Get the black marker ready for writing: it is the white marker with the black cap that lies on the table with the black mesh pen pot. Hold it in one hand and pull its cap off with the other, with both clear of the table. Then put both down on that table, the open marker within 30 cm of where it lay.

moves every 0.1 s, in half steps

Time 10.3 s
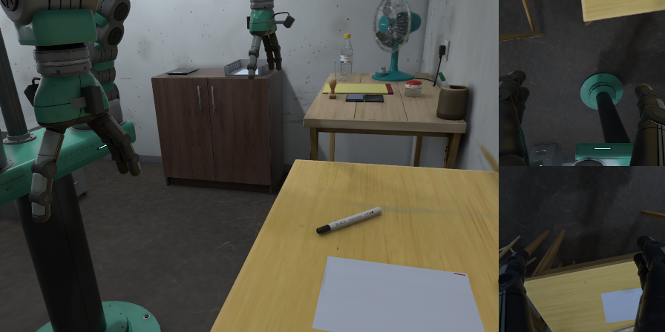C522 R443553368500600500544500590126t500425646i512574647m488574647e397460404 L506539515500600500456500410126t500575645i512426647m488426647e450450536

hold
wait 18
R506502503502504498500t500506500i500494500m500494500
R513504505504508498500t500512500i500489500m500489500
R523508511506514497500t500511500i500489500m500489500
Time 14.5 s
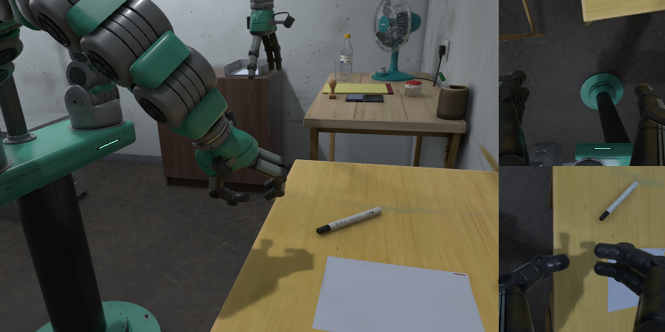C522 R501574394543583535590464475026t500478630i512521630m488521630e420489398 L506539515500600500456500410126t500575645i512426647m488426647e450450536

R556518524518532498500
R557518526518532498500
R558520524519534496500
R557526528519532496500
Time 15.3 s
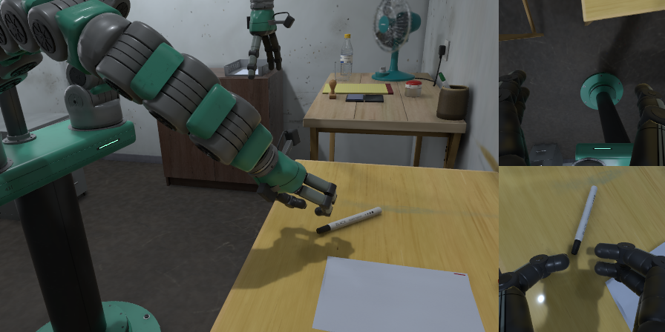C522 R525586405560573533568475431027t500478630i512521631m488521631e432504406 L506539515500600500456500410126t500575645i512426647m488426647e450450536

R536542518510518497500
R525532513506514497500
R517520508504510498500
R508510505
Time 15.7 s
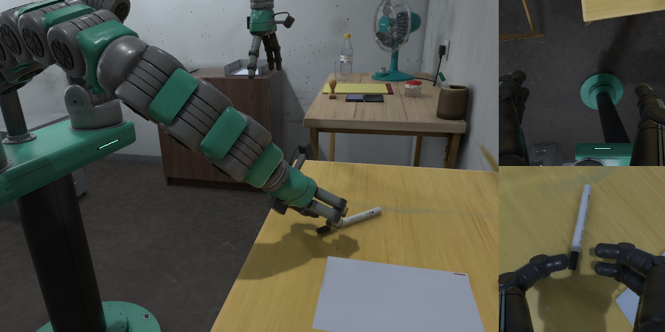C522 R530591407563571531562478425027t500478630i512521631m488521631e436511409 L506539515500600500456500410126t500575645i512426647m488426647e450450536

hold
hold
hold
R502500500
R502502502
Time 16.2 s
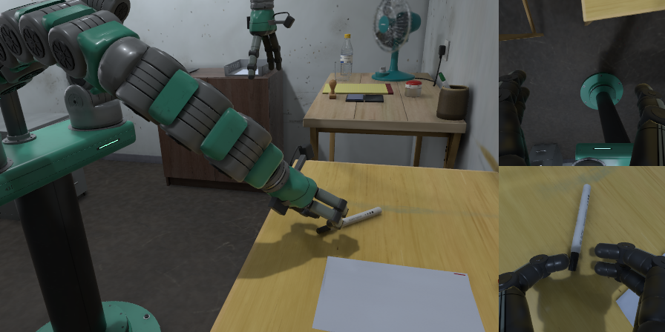C522 R530592407563571531561478424027t500478630i512521631m488521631e436511409 L506539516500600500456500410126t500575645i512426647m488426647e450450536

R502504504
R501506506
R503508506
R503508506
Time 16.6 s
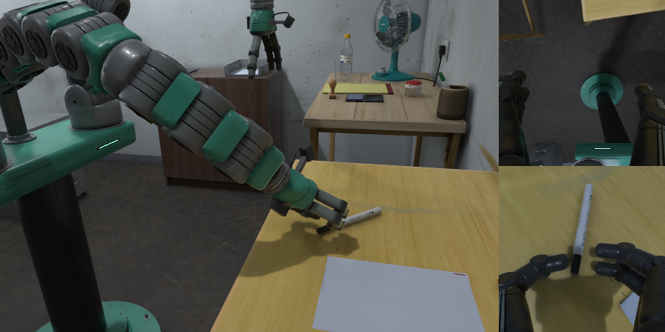C522 R531593409563571531561478424027t500478630i512521631m488521631e437512410 L506539515500600500456500410126t500575645i512426647m488426647e450450536

R503508508
R503508508
R503508508
R503508508
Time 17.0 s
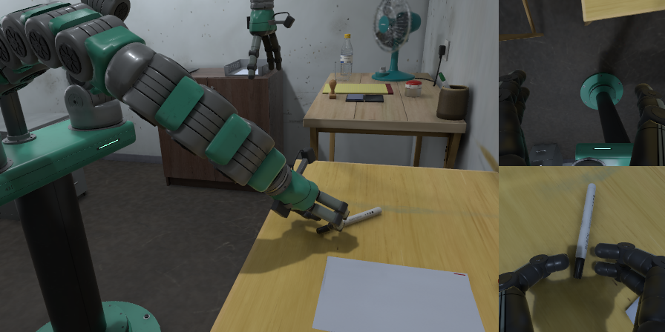C522 R531595410564571531561478424027t500478630i512521631m488521631e437513411 L506539515500600500456500410126t500575645i512426647m488426647e450450536

R501510506
R502510502
R500512500
R500512502
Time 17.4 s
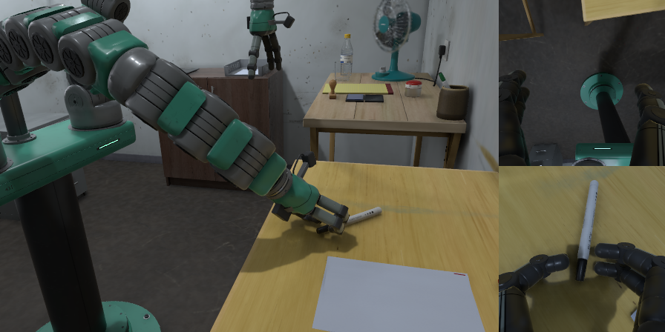C522 R532597411563571531561478424027t500478630i512521631m488521631e438515412 L506539515500600500456500410126t500575645i512426647m488426647e450450536

R500510502
R500508500
R500508500
R500506500
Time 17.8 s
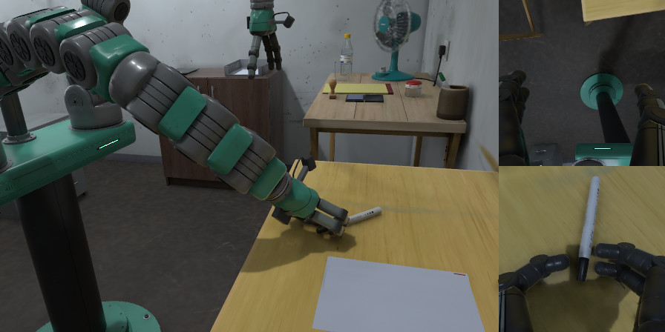C522 R532598411564571531561478424027t500478629i512521631m488521631e438516412 L506539515500600500456500410126t500575645i512426647m488426647e450450536

R500508500
R500510500
R500500500
hold
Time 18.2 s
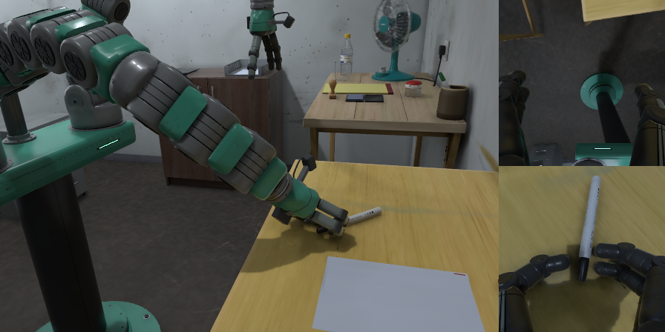C522 R532598411563571531562479424026t500478629i512521631m488521631e438516412 L506539516500600500456500410126t500575645i512426647m488426647e450450536

hold
hold
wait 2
Rt500503500i500497500m500497500 L502502496498504500500t500497500i500504500m500504500
Rt500505500i500495500m500495500 L505504492496508500500t500491500i500509500m500509500
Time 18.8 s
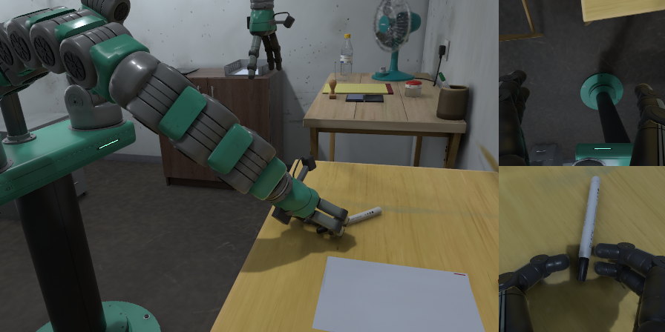C522 R532598411563571531561478424026t500478629i512521631m488521631e438516412 L507539515500600499455500411126t500574646i512427647m488427647e450450536

Ri500495500m500495500 L507506487492514501500t500488500i500512500m500512500
Rt500503499i500498499m500498499 L512508481488520501500t500489500i500511500m500511500
R500502500t500507496i500494497m500494497 L517510474484528500500t500492500i500511500m500511500
R500504500t500508496i500494497m500494497 L517512470482532500500t500494500i500511500m500511500
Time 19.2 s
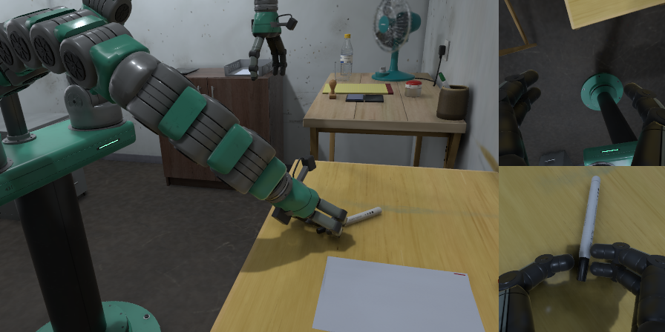C522 R532599411563571531561478424014t500484628i512516629m488516629e438516412 L509541511499600492442492419101t500560646i512442647m488442647e453452539

Rt500510495i500491496m500491496 L519512470482532500500t500495500i500511500m500511500
Rt500509496i500492497m500491497 L519512470482532498500t500494500i500511499m500511499
Rt500509496i500493498m500490497 L519514472480532498500t500493499i500511494m500511494
Rt500509495i500495499m500489496 L517516470480532500500t500492499i500512489m500512489
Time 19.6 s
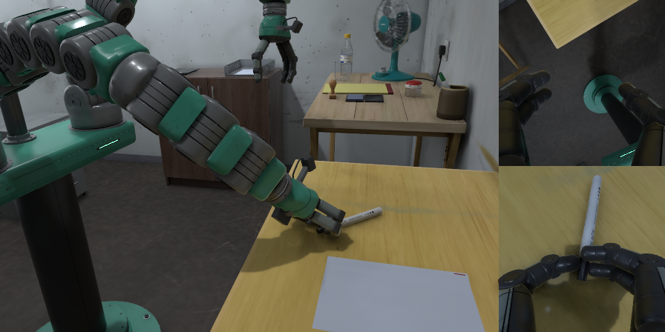C522 R532599411564571531561478424003t500490627i512506626m488514629e438516412 L513543504496598479425483436079t500553646i512457645m488457645e460457541

Rt500510494i500496499m500487495 L519514470482532500500t500491499i500513486m500513486
Rt500511493i500497499m500486494 L519514470482532496500t500491495i500511490m500511490
Ri500497500 L517514470481532494500t500491492i500510495m500510495
Rt500511493m500485493 L517514470479530492500t500491488i500509498m500509498
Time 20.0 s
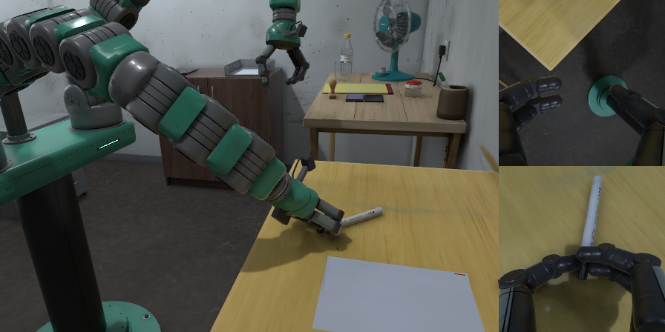C522 R532599411564571531561478424000t500490628i512502625m488514630e438516412 L517546498491594468412477459052t500541641i512472632m488472632e466463542

Rt500512493i500498500m500484493 L519514470479528490500t500489489i500506499m500506499
L519514470479528488500t500490492
R500502500 L519514470477528487500t500492497
L519512470477528489500t500494499i500501500m500501500
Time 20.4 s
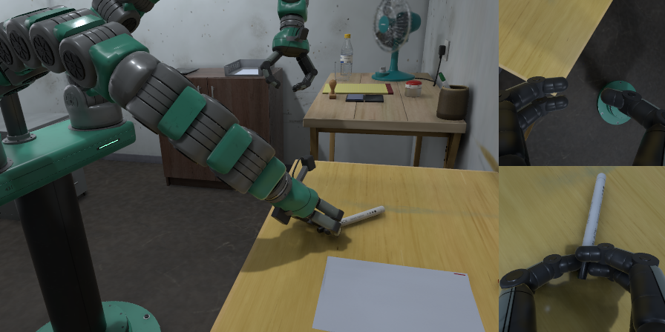C522 R531598411564571531561478424000t500492628i512502626m488513630e438516412 L521549491490589456404480482034t500528629i512477631m488477631e471470543

R502500500t500512492i500497499m500483492 L517512470479528490500t500495500
R502498500 L517514470479528488500t500495500
R500496500 L519516470477528485500t500495499i500502499m500502499
R500494500t500510493i500499500m500485493 L519514470477526485500t500501500i500501500m500501500
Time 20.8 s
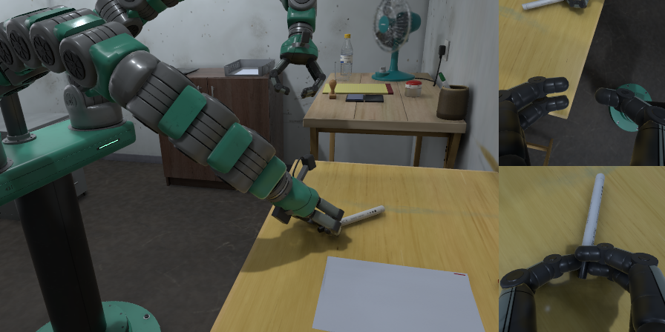C522 R532598411563571531561478424000t500491629i512501626m488513631e438515412 L525552485486582445401487505027t500522629i512478630m488478630e476478543

R500490500t500506496i500502501m500488495 L518514468480526484500t500501500i500499500m500499500
R500488500m500489495 L517514470480524482500i500499500m500499500
R500488500500498498500t500506496i500502501 L518516468480524480500
R500486500498496498500 L519514470478522478500
